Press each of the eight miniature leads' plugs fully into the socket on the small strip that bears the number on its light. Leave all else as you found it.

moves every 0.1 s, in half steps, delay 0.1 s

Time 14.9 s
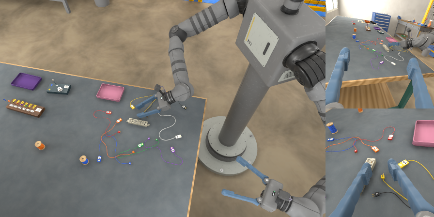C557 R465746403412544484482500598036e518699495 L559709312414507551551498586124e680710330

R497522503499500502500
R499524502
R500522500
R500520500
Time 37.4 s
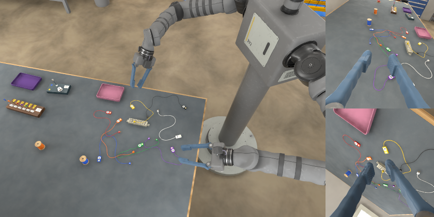C557 R463725429464583458580551533025e517689532 L515719336409535521522499598036e650667300

R500496515503492509500 L485504508499498498500
R500490540513484521500 L463510520500494494500
R501480578524470537500 L431520540497488489500
R502472605535460548500 L401526558496484484500
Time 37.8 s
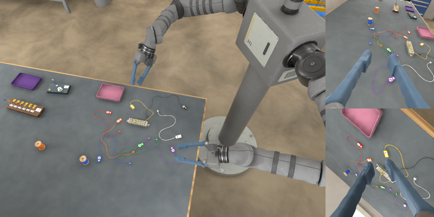C557 R463723436457581461569557545025e519688538 L509721339409539517518498598036e643670300

R502468618544456553500 L391530563495482482500
R503466620551456553500 L389530562497482482500
R505468621556458548500 L389530562497480482500
R505470621562462544500 L389530562499480483500
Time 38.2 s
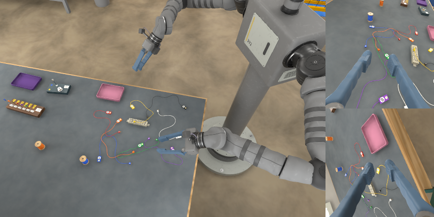C557 R463717458441575470532556577025e526682556 L489726351413549507508499600036e616679304

R506470617565466541500 L389532562499480483500
R505472612571468536500 L390534560499480483500
R505476608572470532500 L389534562499480483500
R504480591564476524500 L392536561499480483500
